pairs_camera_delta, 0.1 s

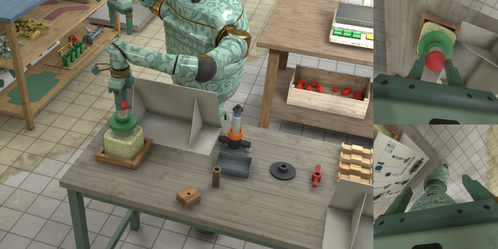R -261 -390 1939, -3 81 59, -63 -47 61, 110. L -235 -77 1757, -4 80 59, 25 -57 79, 43. Base. Camera 2009, 3 -81 -59

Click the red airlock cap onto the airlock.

R: position x=+1 y=+0 z=+0 | L: position x=+1 y=-2 z=-1 rotation rx=+0.2 ry=+0.1 rz=-0.2 grip=+23 | base forward=+0 left=+0 turn_left=+0.0
